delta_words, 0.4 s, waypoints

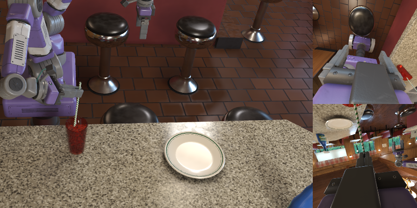R -150 845 995, 81 36 46, -50 0 87, 5. L 50 855 1467, 0 100 0, 17 0 -98, 94. Camera 1129, 9 65 75, 99 -14 0

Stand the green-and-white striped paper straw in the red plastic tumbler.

R right 6 down 66 away 4 tipnear 1 tipleft 2 open 2 L right 0
